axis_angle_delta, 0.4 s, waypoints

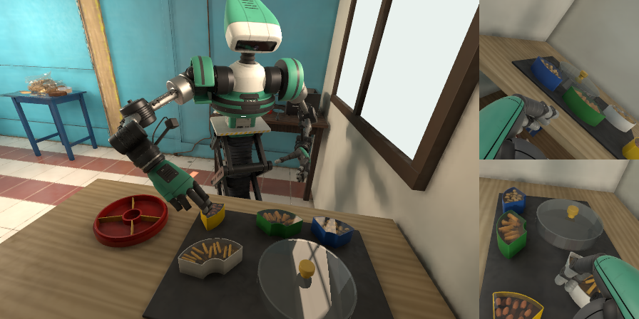R 575 -303 110, -22 32 -92, 83 55 -1, 78, tips 15 0 124, 23 93 125, 6 93 125, -10 40 66, -22 39 59. L 401 66 70, 26 -93 -26, -96 -26 -1, 96, tips 15 12 123, 21 -106 124, 4 -106 125, -13 -107 122, -28 -104 102. Base. Camera 1055 -333 467, -85 27 -44, 29 96 3

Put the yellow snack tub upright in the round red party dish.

right position: -1.8 3.8 -3.5; rotation: -0.08 0.20 0.98 0.5; thumb: 0.0 0.1 0.0; index: 0.0 0.0 0.0; middle: 0.0 0.0 0.0; ring: 0.0 0.0 0.0; little: 0.0 0.0 0.0
left position: 0.0 0.0 0.0
base: 0.0 0.0 0.0
